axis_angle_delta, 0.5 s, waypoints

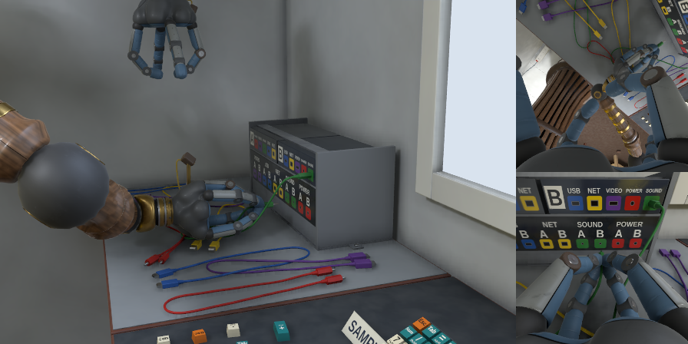R 767 22 867, 100 -1 -5, -4 -71 -71, 1, tips 0 -11 179, 10 0 179, 1 10 179, -11 0 179. L 614 146 1139, 0 0 -100, 100 4 0, 22, tips 0 21 163, 146 0 158, 0 -21 163, -146 0 157. Base. Camera 460 -1056 1209, 27 93 -23, 96 -29 -3

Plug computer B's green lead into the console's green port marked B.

right position: 2.7 0.1 -0.1; rotation: 0.81 0.35 0.47 0.2; gripper: 0.0; thumb: 0.0 1.0 -0.6; index: -1.5 -0.1 -0.9; middle: 0.0 -1.6 -1.0; ring: 1.6 0.0 -0.9
left position: 0.0 0.0 0.0; gripper: 2.2; thumb: 0.0 0.0 0.0; index: 0.0 0.0 0.0; middle: 0.0 0.1 0.0; ring: 0.0 0.0 0.0
base: 0.0 0.0 0.0
